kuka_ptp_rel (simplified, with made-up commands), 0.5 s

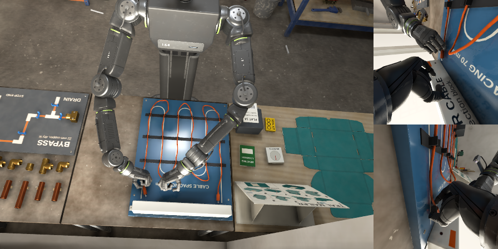R joints 52 20 -61 39 117 -46 -142, 662 -112 24, 67 22 -71, -31 95 0, 0, tips 15 29 91, 16 45 92, 5 37 55, -8 34 49, -18 33 44. L joints 72 14 -103 56 92 -10 -67, 686 -6 86, 71 0 -70, 0 100 0, 13, tips 14 -21 91, 15 -57 91, 5 -37 62, -8 -34 55, -18 -33 50. Torso joints 781. Base. Camera 914 -16 1137, -46 6 -89, -4 100 9

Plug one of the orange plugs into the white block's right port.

R: PTP_REL {A1 0.42, A2 4.32, A3 -4.63, A4 10.06, A5 -4.57, A6 11.51, A7 15.78}
R: GRIP(0.6)
R: SET_thumb({thumb_x -0.9, thumb_y -4.9, thumb_z 2.6})
R: SET_index({index_x -1.3, index_y 3.9, index_z 3.6})
R: SET_middle({middle_x 0.0, middle_y 1.2, middle_z 0.0})
R: SET_ring({ring_x -1.1, ring_y 1.0, ring_z -0.5})
R: SET_little({little_x -0.1, little_y 1.0, little_z -0.5})
L: GRIP(12.8)
